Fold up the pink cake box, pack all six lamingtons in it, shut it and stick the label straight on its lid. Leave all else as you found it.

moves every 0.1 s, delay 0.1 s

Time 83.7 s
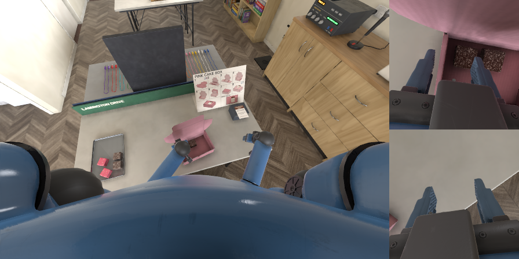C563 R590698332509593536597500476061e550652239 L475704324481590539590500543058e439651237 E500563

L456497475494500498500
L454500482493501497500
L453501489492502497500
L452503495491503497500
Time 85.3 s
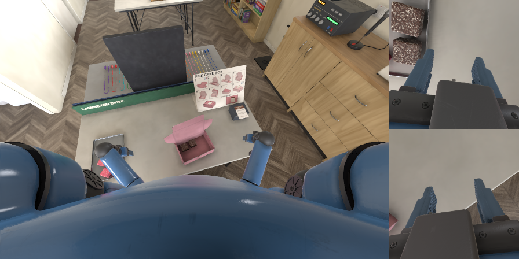C563 R590698332509593536597500476061e551652239 L388708308496598519597499525061e451652244 E500563

L462503488515504505500
L465503489514504504500
L468502491511503503500
L480501495506501502500
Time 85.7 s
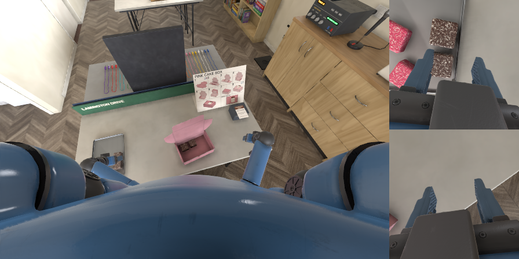C563 R590698332509593536597500476061e550652239 L372709303492591540598500519061e449652246 E500563

L493501499502500501500
L499500500
hold
hold
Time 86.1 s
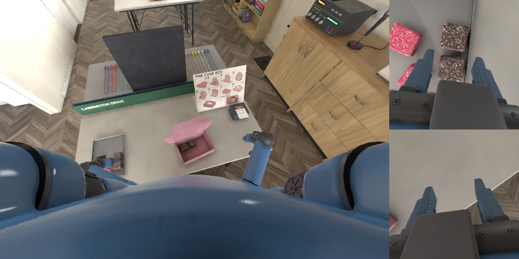C563 R590698332509593536597500476061e551652239 L368710302492590543598500518061e447652247 E500563

hold
L498510512
L496521522
L495527523
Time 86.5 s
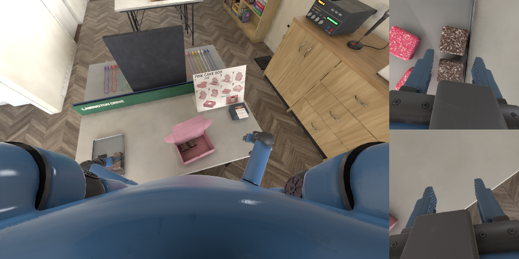C563 R590698332509593537597500476061e550652239 L368713306491590543598501518061e446652248 E500563

L496527518
L498523512
L499516508
L500508503
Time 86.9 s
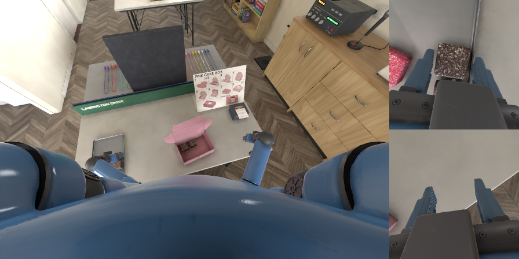C563 R590698332509593536597500476061e551652239 L367724313492590543598500518061e440652251 E500563

L500502501
hold
L500500500500500500485
hold
hold
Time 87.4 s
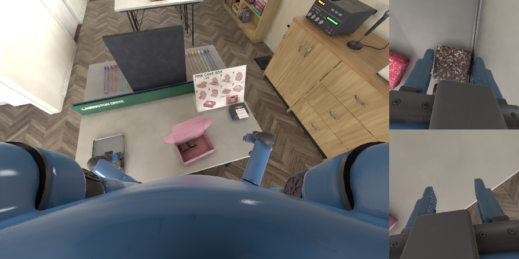C563 R590698332509593536597500476061e550652239 L366725314491590543598501518061e439652251 E500563

hold
hold
hold
hold
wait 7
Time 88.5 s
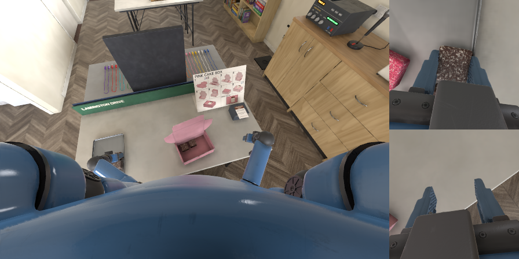C563 R590698332509593536597500476061e550652239 L366725314491590543598501518046e439652251 E500563

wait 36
L500498500
L500493500
L500485500
L500474500
L500468500
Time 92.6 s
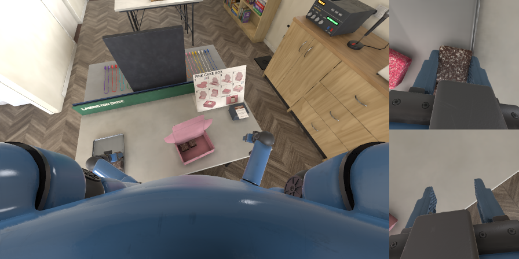C563 R590698332509593536597500476061e551652239 L366722314491590543598501518046e440652251 E500563

L500479500
L500493500
hold
hold
